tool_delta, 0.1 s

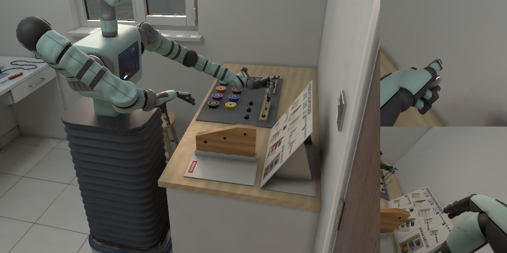R -58 535 1005, 44 87 24, 76 -50 41, 81, tips 13 -10 103, 18 89 104, 3 90 105. L 369 735 1602, 32 -12 -94, -95 -8 -31, 0, tips 46 -84 65, 19 -40 49, 4 -39 49. Base. Camera 875, -2 51 86, 100 5 0

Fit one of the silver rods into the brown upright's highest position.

R500500500t500500500i500500500m500500500 L521502511501493501500t500500500i500499501m500499500
